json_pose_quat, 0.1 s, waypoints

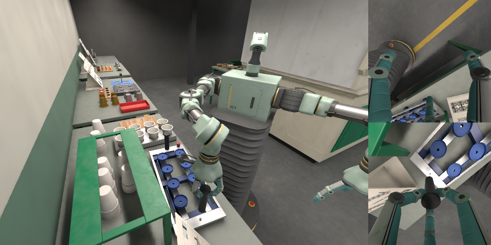R 602 56 215, 0 0 -100, -95 31 0, 22, tips 0 -17 145, 17 10 146, -17 10 146. L 386 457 220, 0 0 -100, 62 78 0, 142, tips 0 82 147, 71 -41 147, -71 -41 147. Base. Camera 972 207 708, -73 -48 -49, -56 83 2
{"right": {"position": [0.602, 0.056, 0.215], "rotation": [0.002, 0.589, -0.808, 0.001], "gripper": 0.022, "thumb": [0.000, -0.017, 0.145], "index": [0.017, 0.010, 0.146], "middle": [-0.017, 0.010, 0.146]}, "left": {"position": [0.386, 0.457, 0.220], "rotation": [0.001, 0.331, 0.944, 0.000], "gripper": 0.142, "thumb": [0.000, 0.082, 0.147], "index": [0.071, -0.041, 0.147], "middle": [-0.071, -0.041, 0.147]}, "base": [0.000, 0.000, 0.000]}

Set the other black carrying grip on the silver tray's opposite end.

{"right": {"position": [0.604, 0.052, 0.173], "rotation": [0.000, 0.589, -0.808, -0.003], "gripper": 0.007, "thumb": [0.000, -0.007, 0.141], "index": [-0.001, 0.002, 0.136], "middle": [0.002, 0.003, 0.135]}, "left": {"position": [0.386, 0.458, 0.219], "rotation": [0.000, 0.330, 0.944, -0.003]}}
